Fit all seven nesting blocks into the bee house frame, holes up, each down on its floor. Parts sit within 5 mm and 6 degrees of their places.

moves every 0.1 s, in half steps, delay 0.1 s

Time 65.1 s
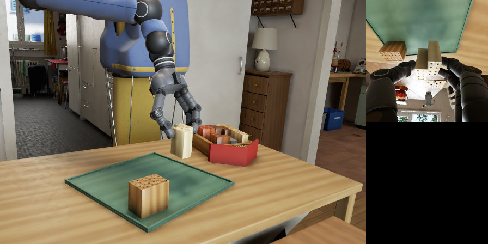C514 R503554466531589465575500566050t500464676i515536678m485536678e376462531

R561496603503450500500
R561500603501444498500
R560502601500442500500e517498495
R563502601502442501500e525498494
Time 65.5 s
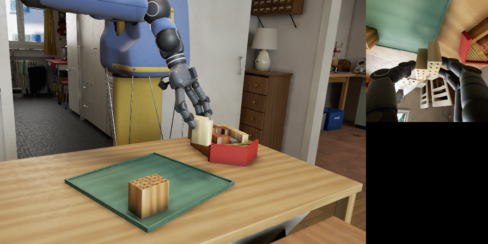C514 R516553488541589479545500589050t500464676i515536678m485536678e377461531

R564500602503442500500e536498490
R566498604501440498500e540494488
R564502602501442498500e547498489
R564500602501446498500e557498487
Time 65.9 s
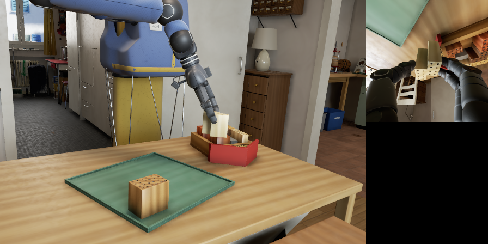C514 R532554513545589501498500600050t500464676i515536678m485536678e387460528

R564502600501450498500e562494486
R562510598502454501500
R552516582502462501500
R535526556501474498500
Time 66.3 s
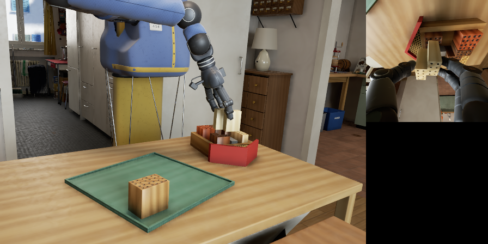C514 R544555533542589516465499594050t500464676i515536678m485536678e401460526

R516528531501486498500
R504514511500494500500
hold
R500500503
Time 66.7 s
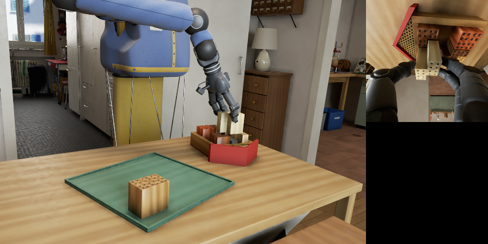C514 R546559537541589520459499591050t500464676i515536678m485536678e404462526

hold
hold
R502502501501500498500
R502506501
R500506503
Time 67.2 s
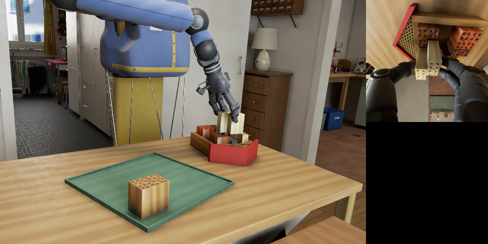C514 R547559537541589520459499591050t500464676i515536678m485536678e404462526

R500506503
R500512503
R500516503
hold
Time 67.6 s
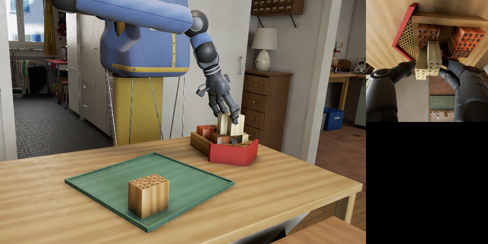C514 R547561537542589520459499591050t500464676i515536678m485536678e405464526

R500502503
hold
hold
R500514503
R499528502
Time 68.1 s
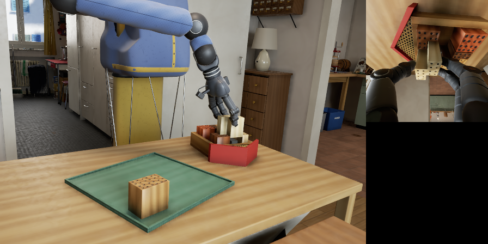C514 R547562537542589520459499591050t500464676i515536678m485536678e405464526

R499528502
R502518501
R500516503
R500516503
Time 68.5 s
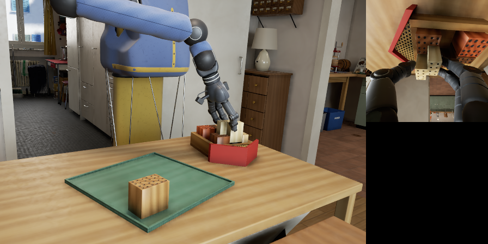C514 R547568537542589520459499591050t500464676i515536678m485536678e405467526

R500510503
hold
hold
R502520501e502502501
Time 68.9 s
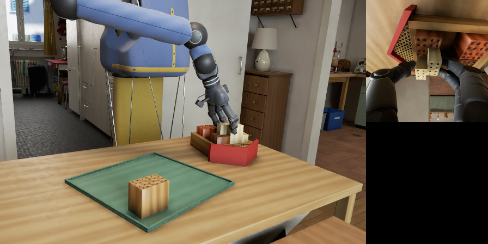C514 R547570537542589520459499591050t500464676i515536678m485536678e405469526

R502540501e510514500
R502544501e510518500
R500534503
R500518500
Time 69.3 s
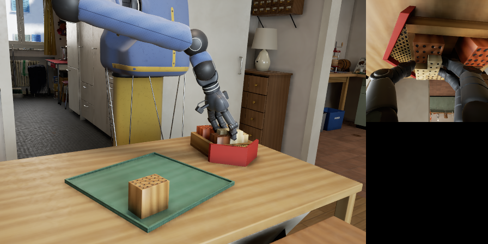C514 R547577537541589520459498591050t500464676i515536678m485536678e407472526

R499512502
R500506503
R500504503
hold
